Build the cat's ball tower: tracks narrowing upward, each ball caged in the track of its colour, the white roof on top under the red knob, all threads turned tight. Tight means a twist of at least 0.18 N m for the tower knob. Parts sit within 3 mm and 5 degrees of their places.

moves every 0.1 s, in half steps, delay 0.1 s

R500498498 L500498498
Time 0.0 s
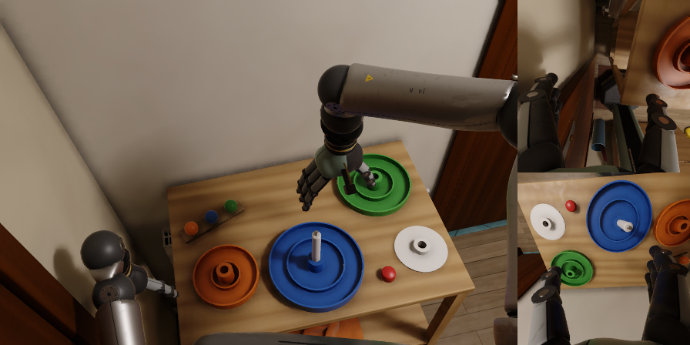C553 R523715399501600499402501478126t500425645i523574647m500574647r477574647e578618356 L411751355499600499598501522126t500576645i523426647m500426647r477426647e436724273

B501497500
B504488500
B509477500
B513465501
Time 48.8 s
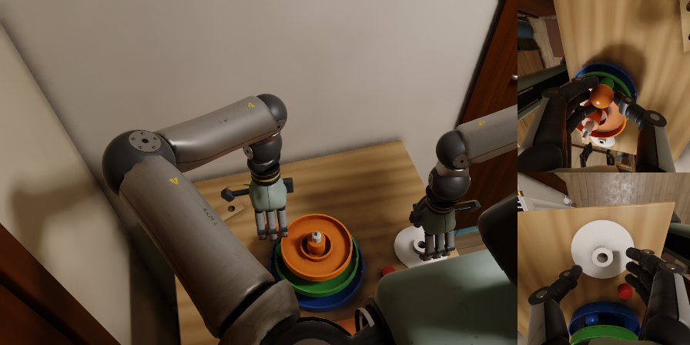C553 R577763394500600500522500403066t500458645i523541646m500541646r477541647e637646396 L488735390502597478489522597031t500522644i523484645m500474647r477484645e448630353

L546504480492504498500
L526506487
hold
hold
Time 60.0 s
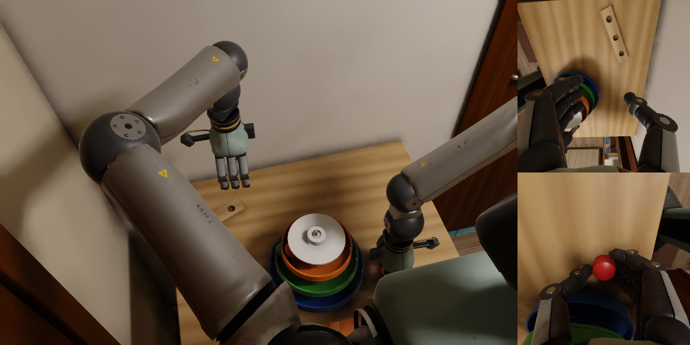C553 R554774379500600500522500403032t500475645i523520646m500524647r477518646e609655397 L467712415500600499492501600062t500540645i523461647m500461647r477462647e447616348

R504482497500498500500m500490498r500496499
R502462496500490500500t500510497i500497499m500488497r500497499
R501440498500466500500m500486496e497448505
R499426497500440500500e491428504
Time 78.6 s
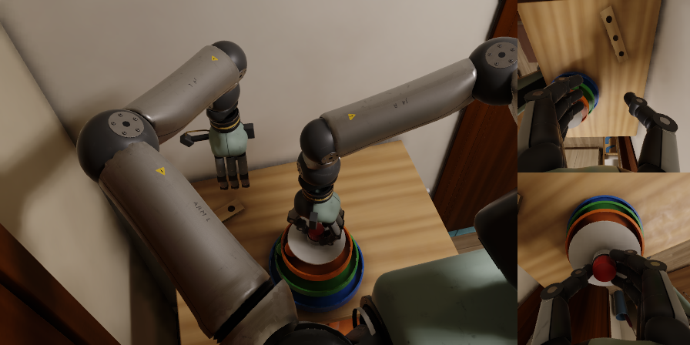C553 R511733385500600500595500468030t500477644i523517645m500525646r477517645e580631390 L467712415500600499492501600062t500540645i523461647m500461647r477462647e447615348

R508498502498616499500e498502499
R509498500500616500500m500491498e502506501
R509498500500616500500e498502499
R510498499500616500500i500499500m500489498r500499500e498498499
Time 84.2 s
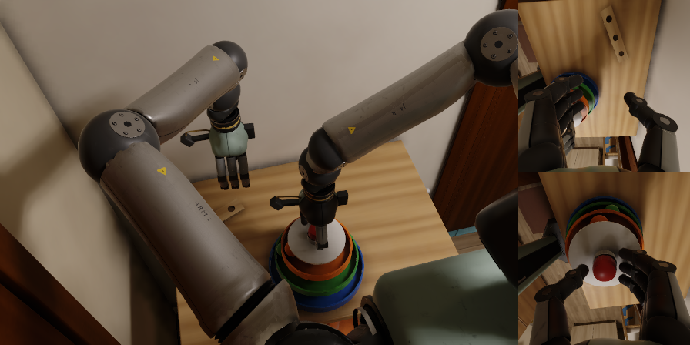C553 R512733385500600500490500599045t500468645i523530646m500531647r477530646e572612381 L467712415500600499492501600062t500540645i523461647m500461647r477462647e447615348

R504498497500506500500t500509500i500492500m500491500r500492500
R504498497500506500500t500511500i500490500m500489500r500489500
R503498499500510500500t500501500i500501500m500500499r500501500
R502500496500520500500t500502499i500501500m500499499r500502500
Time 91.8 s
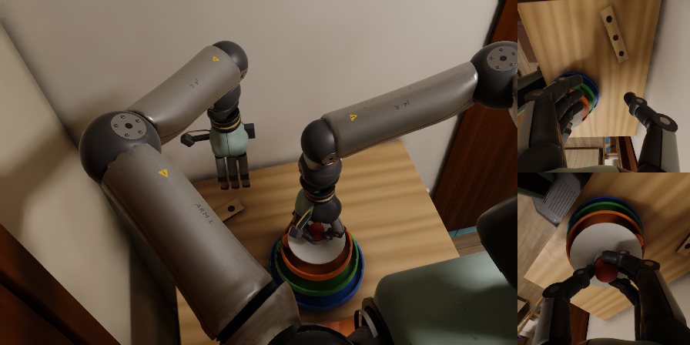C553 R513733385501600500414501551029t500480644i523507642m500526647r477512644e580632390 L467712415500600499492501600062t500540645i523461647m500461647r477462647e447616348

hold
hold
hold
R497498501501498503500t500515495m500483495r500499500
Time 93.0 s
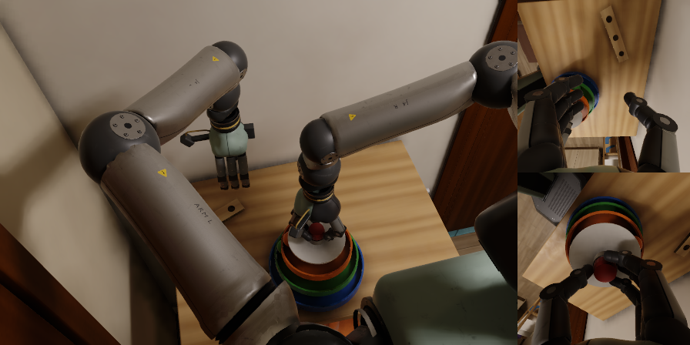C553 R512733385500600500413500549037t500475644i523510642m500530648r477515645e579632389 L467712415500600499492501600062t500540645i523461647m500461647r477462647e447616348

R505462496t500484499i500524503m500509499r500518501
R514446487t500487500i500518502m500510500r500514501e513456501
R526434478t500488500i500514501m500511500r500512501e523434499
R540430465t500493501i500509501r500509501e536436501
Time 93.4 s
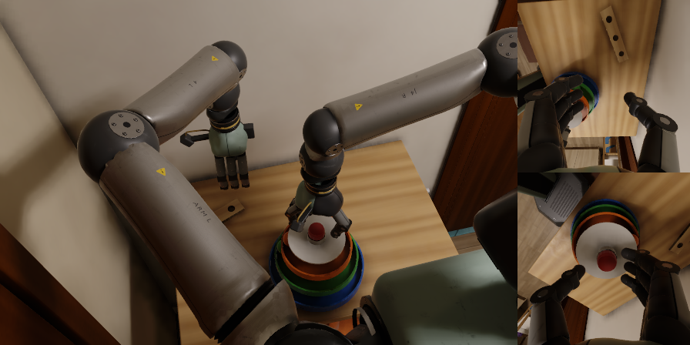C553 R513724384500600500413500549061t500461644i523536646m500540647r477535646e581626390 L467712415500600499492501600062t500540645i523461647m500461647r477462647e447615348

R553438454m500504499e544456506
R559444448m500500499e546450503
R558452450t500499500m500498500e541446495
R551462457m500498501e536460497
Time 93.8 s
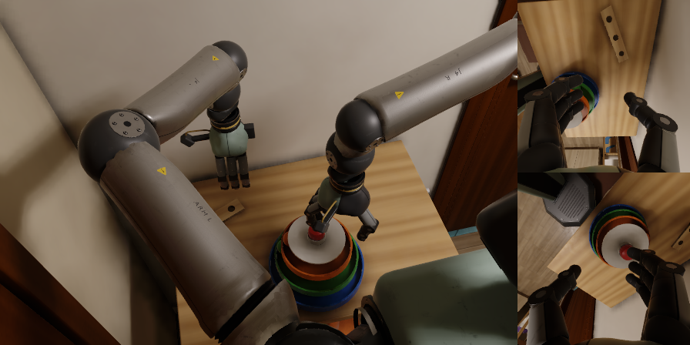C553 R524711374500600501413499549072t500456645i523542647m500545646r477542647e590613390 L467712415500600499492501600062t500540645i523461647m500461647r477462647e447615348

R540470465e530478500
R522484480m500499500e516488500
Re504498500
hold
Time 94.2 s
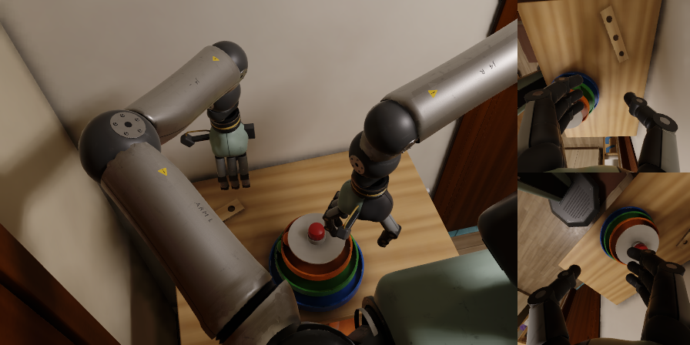C553 R531706369500600501413500549070t500455645i523542647m500543647r477542647e597607390 L467712415500600499492501600062t500540645i523461647m500461647r477462647e447615348

hold
hold
hold
hold
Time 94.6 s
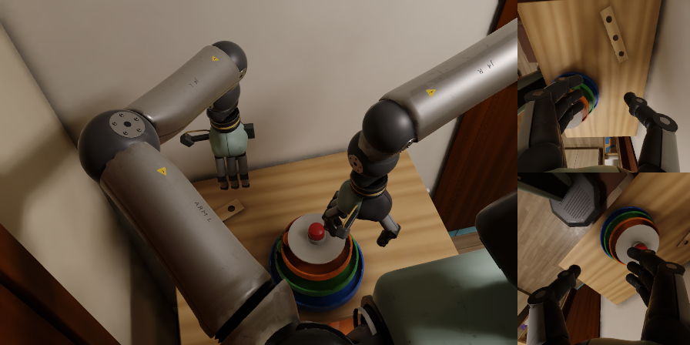C553 R531706369500600500413500549070t500455645i523542647m500543647r477542647e596607390 L467712415500600499492501600062t500540645i523461647m500461647r477462647e447615348

hold
hold
hold
hold
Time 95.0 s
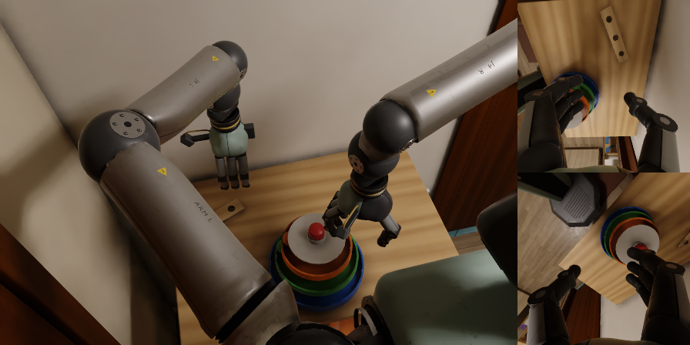C553 R531706369500600500413500549070t500455645i523542647m500543647r477542647e596607390 L467712415500600499492501600062t500540645i523461647m500461647r477462647e447615348

hold
hold
hold
hold
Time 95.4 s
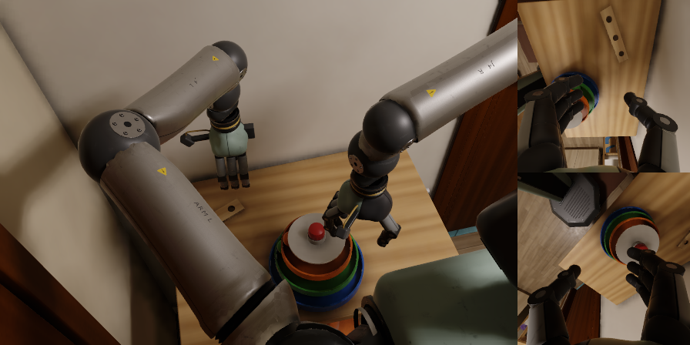C553 R531706369500600500413500549070t500455645i523542647m500543647r477542647e596607390 L467712415500600499492501600062t500540645i523461647m500461647r477462647e447615348

done
